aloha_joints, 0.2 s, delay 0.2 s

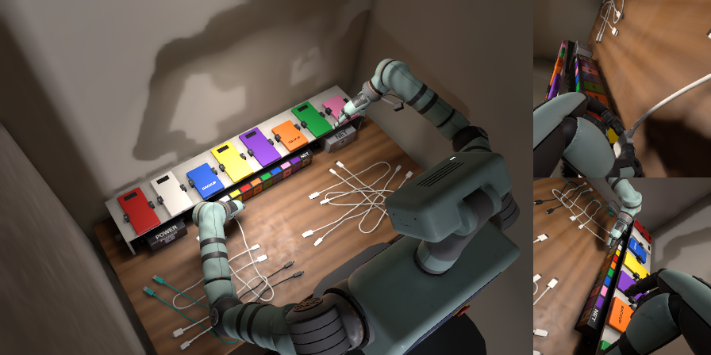R joints 41 54 -16 93 120 -102 -16, 497 -268 1046, 8 -2 -100, 25 97 0, 61, tips 13 -11 103, 13 89 104, 5 37 62. L joints 33 25 -25 74 84 -71 -56, 531 141 828, 31 0 -95, -8 100 -2, 5, tips 15 -27 90, 16 -51 91, 5 -38 52. Torso joints 317. Base. Camera -61 446 2074, 44 -32 -84, -56 -83 2
[0.573, 0.441, -0.431, 1.292, 1.464, -1.246, -0.970, 0.06, 0.015, -0.027, 0.090, 0.016, -0.051, 0.091, 0.005, -0.038, 0.052, 0.719, 0.942, -0.286, 1.620, 2.093, -1.775, -0.277, 0.75, 0.013, -0.011, 0.103, 0.013, 0.089, 0.104, 0.005, 0.037, 0.062, 0.317, 0.000, 0.000, 0.000]

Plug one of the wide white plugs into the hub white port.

[0.578, 0.437, -0.431, 1.282, 1.463, -1.244, -0.976, 0.00, 0.015, -0.032, 0.088, 0.016, -0.046, 0.089, 0.005, -0.038, 0.052, 0.719, 0.942, -0.286, 1.619, 2.093, -1.775, -0.277, 0.75, 0.013, -0.010, 0.103, 0.014, 0.089, 0.104, 0.005, 0.037, 0.063, 0.317, 0.000, 0.000, 0.000]
